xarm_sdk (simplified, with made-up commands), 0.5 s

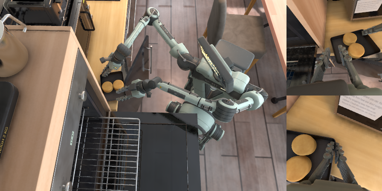R 375 -598 939, 39 -42 -82, -75 -66 -2, 3. L 457 -420 987, 41 -66 -63, -81 -58 8, 30. Camera 779 -27 2104, -32 -23 -92, -54 84 -2
right.set_servo_cartesian([374.7, -597.9, 938.6, -178.5, -34.6, -49.5])
right.set_gripper_position(23)
left.set_servo_cartesian([457.4, -419.8, 987.1, 172.9, -50.8, -49.0])
left.set_gripper_position(219)

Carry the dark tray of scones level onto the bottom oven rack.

right.set_servo_cartesian([374.6, -598.4, 937.6, -179.9, -34.8, -48.7])
right.set_gripper_position(0)
left.set_servo_cartesian([456.7, -419.5, 973.3, 172.9, -50.8, -48.7])
